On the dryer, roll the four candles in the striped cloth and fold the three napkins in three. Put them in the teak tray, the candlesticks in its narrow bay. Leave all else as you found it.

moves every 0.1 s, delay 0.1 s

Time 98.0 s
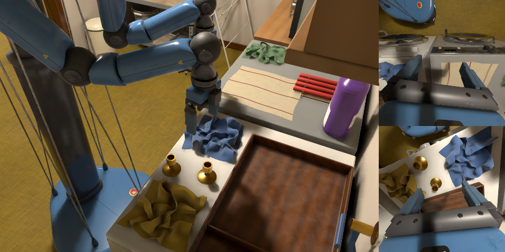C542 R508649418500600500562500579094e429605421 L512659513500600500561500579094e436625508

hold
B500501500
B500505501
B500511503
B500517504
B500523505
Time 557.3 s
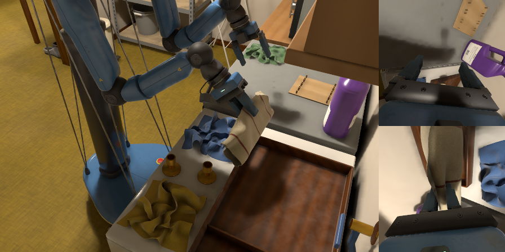C542 R546651427566567466441575531023e439653462 L561650506547585475579448469090e483653552

R507500478
R508499478
R508500478
R509500478
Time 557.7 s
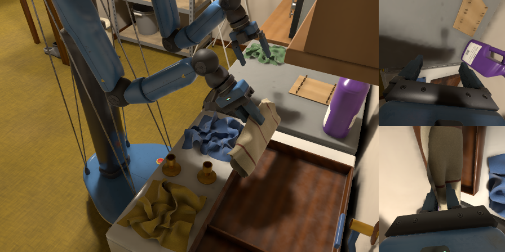C542 R548651419566567466441575531023e443651459 L561650506547585475579448469090e483653552

R510500478
R510500479
R510501480
R512500480499500500500
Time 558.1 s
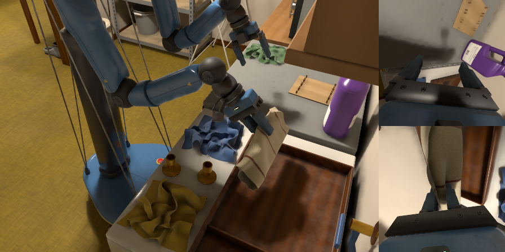C542 R553652408566567466441575531023e447649455 L561650506547585475579448469090e483653552

R512501481
R513500482500500500500
R514500482
R514501482
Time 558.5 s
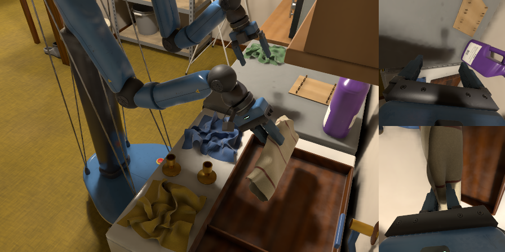C542 R559653399566567466441574531023e453646451 L561650506547585475579448469090e483653552

R514502482
R515502482
R515502482
R515503482
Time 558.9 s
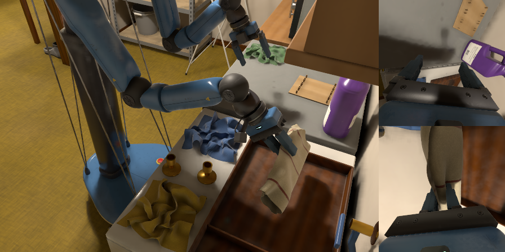C542 R565654392566567466441574531023e459642446 L561650506547585475579448469090e483653552

R516503482
R516503483
R516504485
R516505485
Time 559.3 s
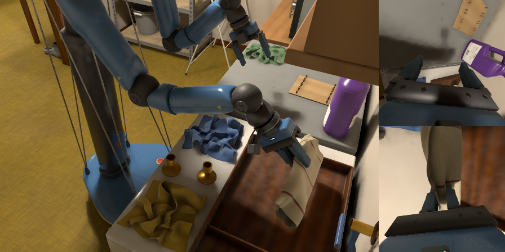C542 R573657383566567466441574531023e465637441 L561650506547585475579448469090e483653552

R516505486
R515506487
R515508488
R516510489
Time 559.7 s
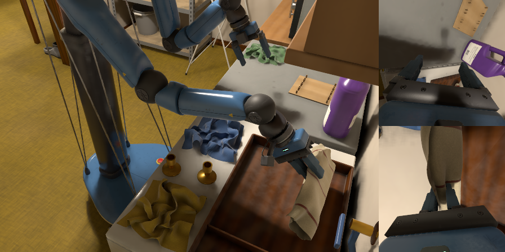C542 R581660377566567466441574531023e472630436 L561650506547585475579448469090e483653552

R515511492
R512511494
R509508496
R506505497
